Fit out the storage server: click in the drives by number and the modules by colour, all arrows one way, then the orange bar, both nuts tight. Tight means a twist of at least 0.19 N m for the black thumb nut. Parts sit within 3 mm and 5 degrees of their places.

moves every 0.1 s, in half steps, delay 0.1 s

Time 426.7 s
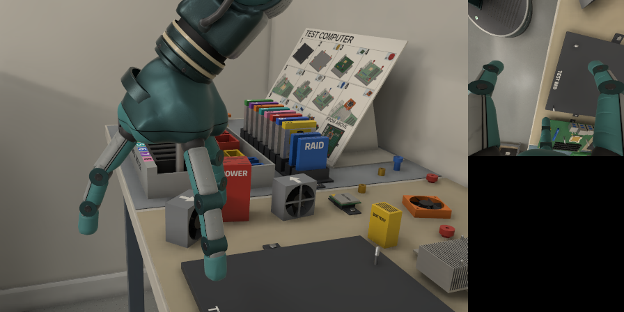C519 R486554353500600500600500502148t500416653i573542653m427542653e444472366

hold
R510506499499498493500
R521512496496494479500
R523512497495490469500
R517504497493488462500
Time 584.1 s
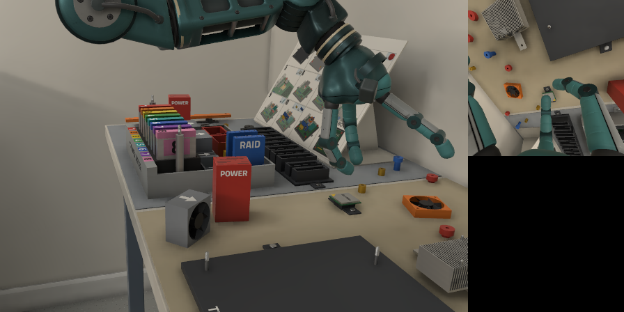C519 R543554409520598500416517552090t500384631i519511652m481511652e453503397

B438500507
B437500508
B439500508
B443500508
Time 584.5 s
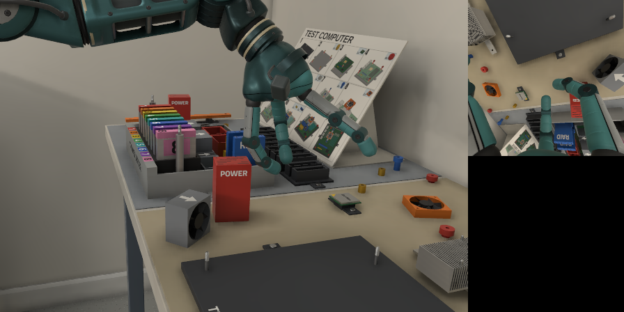C519 R516553404520598501416517551090t500384631i519511652m481511652e427503391

B449500507
B459500506
B471500504
B483500503
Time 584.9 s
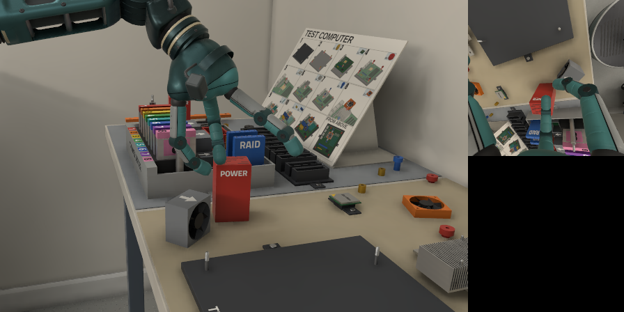C519 R493553401521598501415517549090t500384631i519511652m481511652e405503386

hold
hold
hold
hold
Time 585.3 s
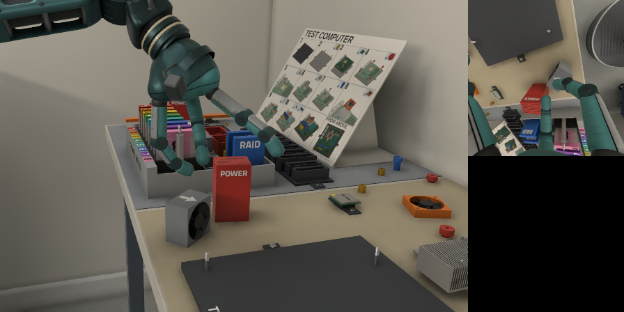C519 R490553400520598501414517549090t500384631i519511652m481511652e401503385

hold
R493506488
R490516478
R495522482
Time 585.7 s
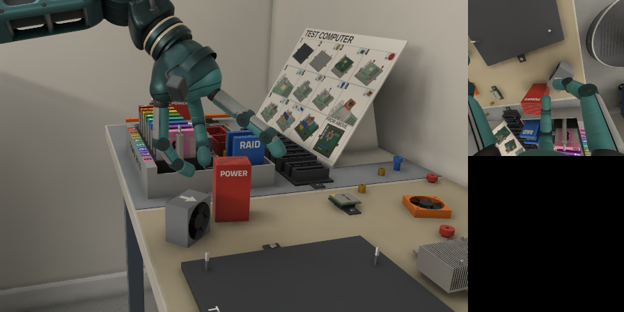C519 R489554400520598501414517549090t500384631i519511652m481511652e401503385

R499520494
R499514498
hold
hold
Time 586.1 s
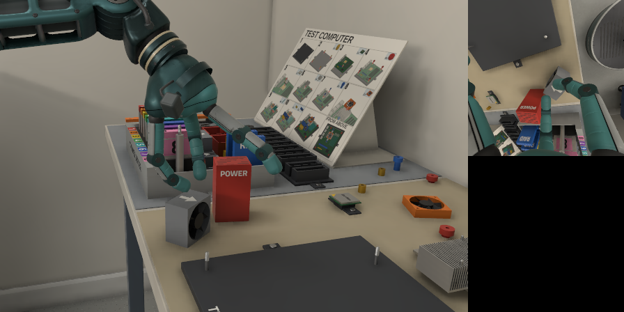C519 R488558397520598501414517549090t500384631i519511652m481511652e399503384

hold
hold
R502500499
R503500498
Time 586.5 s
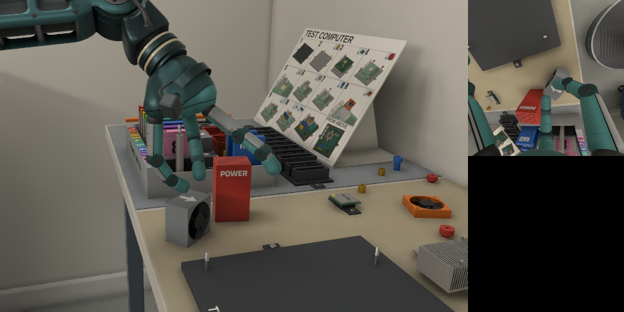C519 R488558397520598501414517549090t500384631i519511652m481511652e399504384

hold
hold
hold
Ri515509500m485509500
Ri516509501m484509501
